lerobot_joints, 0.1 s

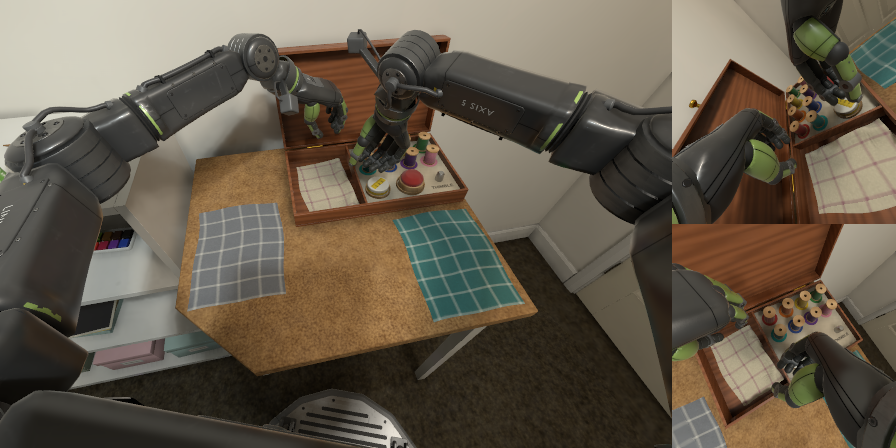R joints 93 13 -89 74 -101 78 -75, 568 35 132, -17 50 -85, 76 -48 -44, 22, tips 15 28 124, 21 65 125, 4 65 125, -12 66 121, -28 67 109. L joints 84 31 -77 67 94 -52 -30, 657 116 132, 20 -4 -98, -53 84 -14, 24, tips 15 -27 124, 21 -66 125, 4 -66 125, -12 -67 122, -28 -69 109. Torso joints 332. Base. Head 9 52. Camera 98 12 514, 61 9 -79, 15 -99 0
{"right_j1.pos": 92.9, "right_j2.pos": 12.9, "right_j3.pos": -88.7, "right_j4.pos": 74.4, "right_j5.pos": -101.4, "right_j6.pos": 78.3, "right_j7.pos": -74.8, "right_grip.pos": 23, "right_thumb_x.pos": 14.8, "right_thumb_y.pos": 27.9, "right_thumb_z.pos": 124.2, "right_index_x.pos": 21.0, "right_index_y.pos": 65.2, "right_index_z.pos": 125.5, "right_middle_x.pos": 4.4, "right_middle_y.pos": 65.4, "right_middle_z.pos": 124.8, "right_ring_x.pos": -12.2, "right_ring_y.pos": 65.6, "right_ring_z.pos": 121.4, "right_little_x.pos": -28.0, "right_little_y.pos": 67.5, "right_little_z.pos": 109.3, "left_j1.pos": 83.5, "left_j2.pos": 31.2, "left_j3.pos": -77.3, "left_j4.pos": 66.6, "left_j5.pos": 94.0, "left_j6.pos": -51.9, "left_j7.pos": -29.6, "left_grip.pos": 25, "left_thumb_x.pos": 15.0, "left_thumb_y.pos": -27.3, "left_thumb_z.pos": 124.2, "left_index_x.pos": 20.6, "left_index_y.pos": -66.3, "left_index_z.pos": 125.3, "left_middle_x.pos": 3.8, "left_middle_y.pos": -66.2, "left_middle_z.pos": 125.0, "left_ring_x.pos": -12.2, "left_ring_y.pos": -66.7, "left_ring_z.pos": 121.9, "left_little_x.pos": -27.8, "left_little_y.pos": -68.7, "left_little_z.pos": 109.3, "t1.pos": 332.4, "forward.pos": 0.0, "left.pos": 0.0, "turn_left.pos": 0.0, "pan.pos": 8.7, "tilt.pos": 51.7}

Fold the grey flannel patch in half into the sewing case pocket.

{"right_j1.pos": 93.7, "right_j2.pos": 12.9, "right_j3.pos": -89.2, "right_j4.pos": 75.5, "right_j5.pos": -102.3, "right_j6.pos": 78.3, "right_j7.pos": -75.9, "right_grip.pos": 24, "right_thumb_x.pos": 15.0, "right_thumb_y.pos": 27.2, "right_thumb_z.pos": 124.5, "right_index_x.pos": 21.1, "right_index_y.pos": 65.9, "right_index_z.pos": 125.4, "right_middle_x.pos": 4.4, "right_middle_y.pos": 65.4, "right_middle_z.pos": 124.8, "right_ring_x.pos": -12.1, "right_ring_y.pos": 65.7, "right_ring_z.pos": 121.4, "right_little_x.pos": -27.9, "right_little_y.pos": 67.6, "right_little_z.pos": 109.3, "left_j1.pos": 84.0, "left_j2.pos": 31.8, "left_j3.pos": -77.0, "left_j4.pos": 67.3, "left_j5.pos": 94.1, "left_j6.pos": -52.6, "left_j7.pos": -29.2, "left_grip.pos": 25, "left_thumb_x.pos": 15.0, "left_thumb_y.pos": -27.1, "left_thumb_z.pos": 124.0, "left_index_x.pos": 20.8, "left_index_y.pos": -67.1, "left_index_z.pos": 125.1, "left_middle_x.pos": 3.8, "left_middle_y.pos": -66.5, "left_middle_z.pos": 125.0, "left_ring_x.pos": -12.1, "left_ring_y.pos": -66.8, "left_ring_z.pos": 121.9, "left_little_x.pos": -27.8, "left_little_y.pos": -67.9, "left_little_z.pos": 109.7, "t1.pos": 332.4, "forward.pos": 0.0, "left.pos": 0.0, "turn_left.pos": 0.0, "pan.pos": 8.6, "tilt.pos": 51.6}
